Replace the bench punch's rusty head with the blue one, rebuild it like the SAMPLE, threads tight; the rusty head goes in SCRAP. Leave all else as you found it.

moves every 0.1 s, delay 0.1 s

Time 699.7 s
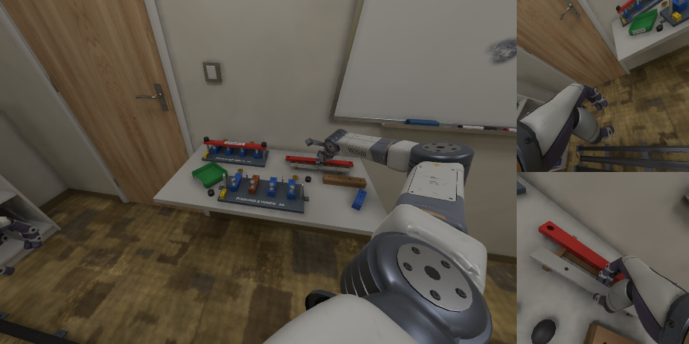C538 R573630428498600500519501598021t515528624i524564626m506564625r490543556l478542551e596558328 L371593294500600500515500401041t515481624i524425625m507425626r490460566l479461560e369571192 E459537

Rt500499500i500501500m500501500
R500500500t500497500i500503500m500503500
Rt500495500i500505500m500505500
Rt500494500i500508500m500507500r500499504l500500503
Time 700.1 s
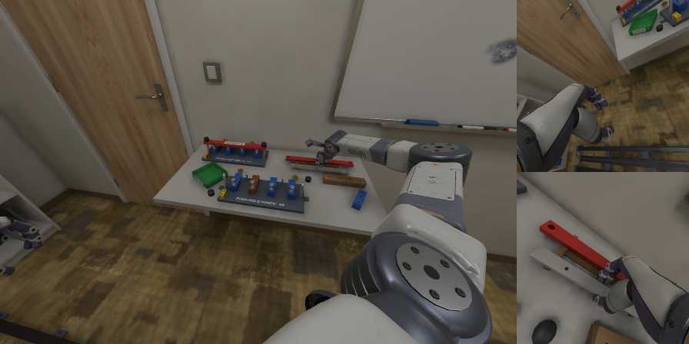C538 R573630428497600500519500598026t515525625i524566626m506566625r490543556l478542551e596558329 L371593294500600500515500401041t515481624i524425625m507425626r490460566l479461560e369571192 E459537

Rt500497500i499506500m500505500l500499503
Ri499503500r500498506l501498506
Rl500499503
Rr500500502l500500503
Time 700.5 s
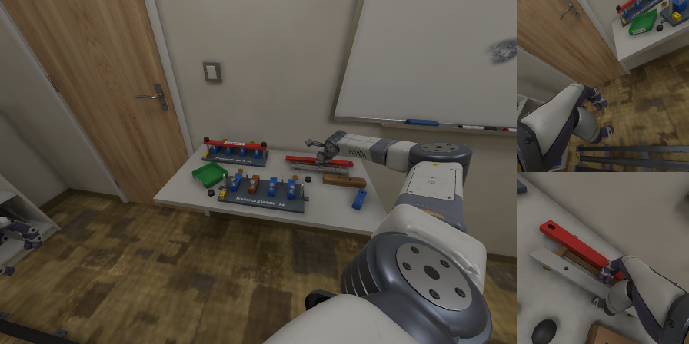C538 R573630428497600500519500598036t515521625i523573626m506571625r490541561l479540556e596558329 L371593294500600500515500401041t515481624i524425625m507425626r490460566l479461560e369571192 E459537

Rm500501500r500500502l500500502
Ri500499500r500500502
Rr500500502
Rr500500502l500500501
R500497500
R500493500
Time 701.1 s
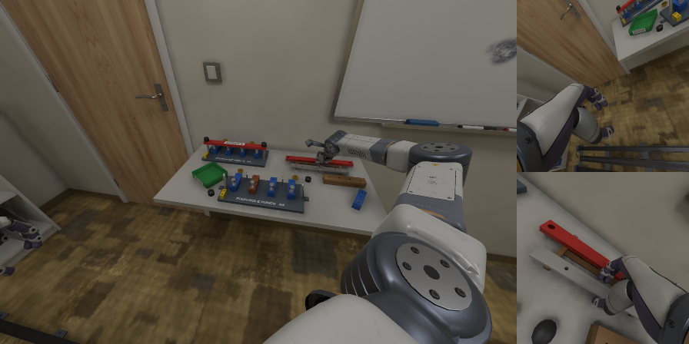C538 R573630428497600500519500598036t515521625i523572626m506572625r490541565l478540558e596558329 L371593294500600500515500401041t515481624i524425625m507425626r490460566l479461560e369571192 E459537

R500486500r500500501l501499501
R499479499t500501500i500498500
R496471497500498500500t500506499i500496499m500498499r499500500l501500500
R489465495500495500500t500502500i500499500m500498500
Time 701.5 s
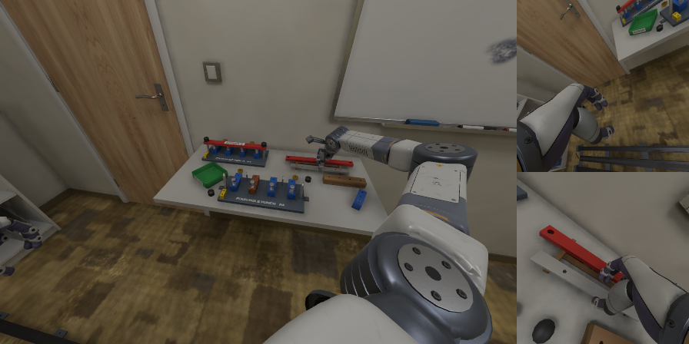C538 R573625428497600500519500598035t515521625i523571626m506572625r490540566l479539560e597558327 L371593294500600500515500401041t515481624i524425625m507425626r490460566l479461560e369571192 E459537

R476464488500489500500t500506499i500497499m500497500r500500499l500500499
R463469481500483500500t500499500i500501500m500499501r501500500l500499500
R452480475500478499500
R447491473500476499500r500500501l500500501
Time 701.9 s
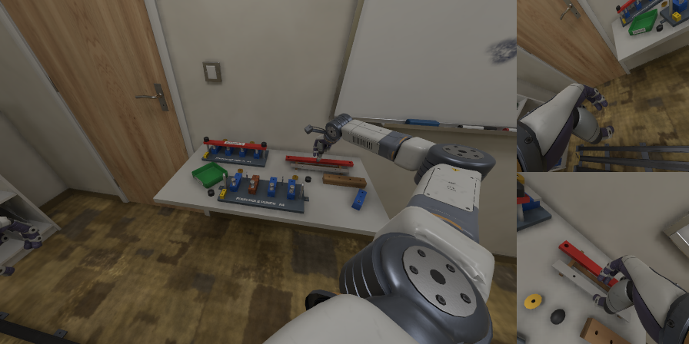C538 R564611423498600500504500600028t515526624i523568625m506570625r490540565l479539559e601558324 L371593294500600500515500401041t515481624i524425625m507425626r490460566l479461560e369571192 E459537

R443498471499475500500
R443500471499474500500
R442501470500474500500
R443500471500474500500
